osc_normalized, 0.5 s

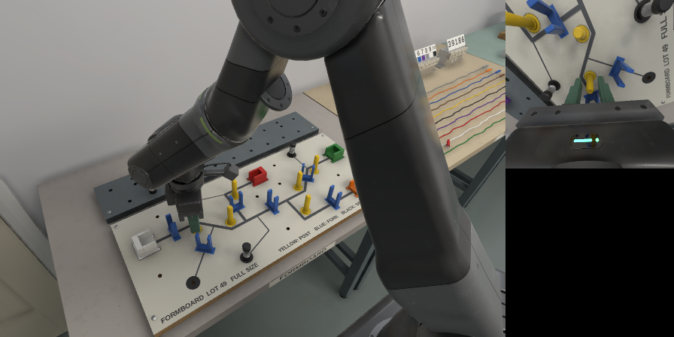R 513 174 33, 0 0 -100, -92 39 0, 30. Base. Camera 100 306 591, 60 -41 -69, -55 -83 2

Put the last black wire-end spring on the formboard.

[0.010, 0.007, 0.192, 0.000, 0.000, 0.000, 0.46, 0.000, 0.000, 0.000]
